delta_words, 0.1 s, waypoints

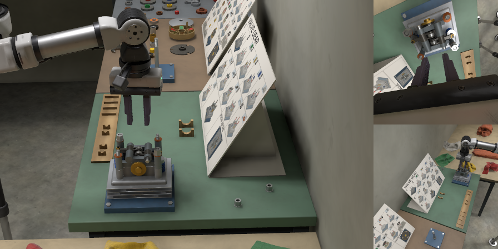R -118 710 1216, 0 100 0, -100 0 8, 28. Base. Camera 890, -1 51 86, 100 1 0

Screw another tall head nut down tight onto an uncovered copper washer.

R right 16 down 1 ccw 15 B500500500
